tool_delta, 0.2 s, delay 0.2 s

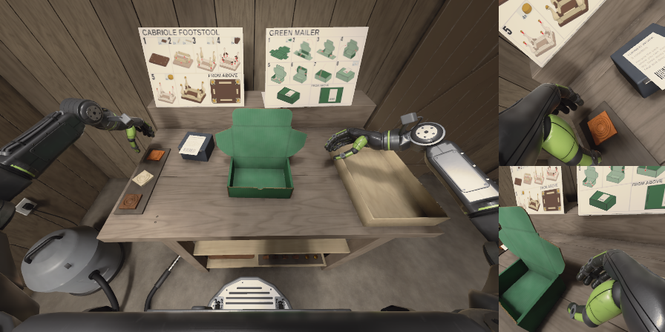R 286 397 410, -75 64 -17, -23 -1 97, 37, tips 15 21 124, 21 73 125, 4 73 125, -12 73 122, -27 76 109. L -417 436 506, 0 100 1, -16 1 -99, 78, tips 15 -1 125, 21 -93 125, 4 -93 125, -13 -94 121, -28 -95 107. Base. Head 0 49. Camera 1409, 0 76 65, 100 0 0

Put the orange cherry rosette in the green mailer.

R502497500500500500501t500500500i500500500m500500500r500500500l500500500 L500503498500500500501t500500500i500500500m500499500r500500500l500500500 B523500498 E500499
